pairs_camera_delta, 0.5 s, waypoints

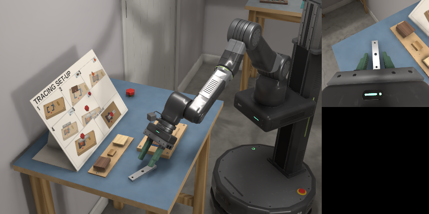R -50 185 1501, -49 87 3, -68 -40 61, 42. Base. Camera 1030, 0 -84 -55

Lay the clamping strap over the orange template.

position x=-14 y=+34 z=+8 rotation rx=-0.3 ry=-0.1 rz=+0.4 | base forward=+0 left=+0 turn_left=+0.0
